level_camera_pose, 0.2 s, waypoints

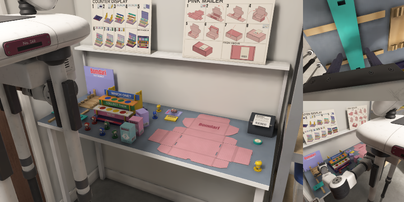R -518 694 1410, 7 99 14, 45 -16 88, 68. Base. Camera 737, -2 41 91, 100 4 0
R370674602507599514545484588068 B500500500

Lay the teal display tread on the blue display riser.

R371678603507599514545484588068
